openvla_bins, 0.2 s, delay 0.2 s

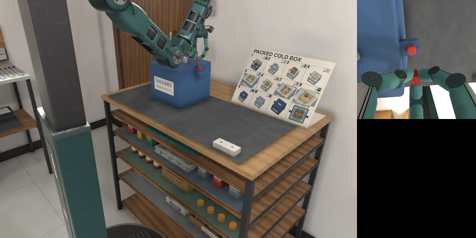R 86 -287 1312, 1 93 38, 19 37 -91, 10, tips 0 -14 150, 10 6 151, -13 7 151. Base. Camera 1438, 0 -90 -44

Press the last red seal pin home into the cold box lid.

109 106 153 128 112 120 54 128 128 128 128 128 128 128 128 128 128 128 128
